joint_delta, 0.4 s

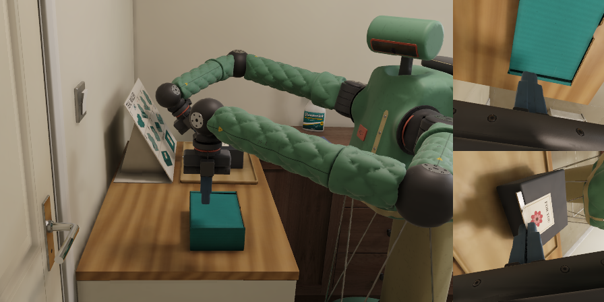R joints 103 55 -105 105 -47 104 -27, 631 -289 99, -66 14 -74, -73 15 67, 1. L joints 97 52 -88 105 96 -96 -48, 768 269 132, 0 0 -100, -98 20 0, 0. Torso joints 540. Camera 1033 1337 647, -27 -90 -33, -96 27 4

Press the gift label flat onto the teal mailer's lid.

R504501503500504504503499
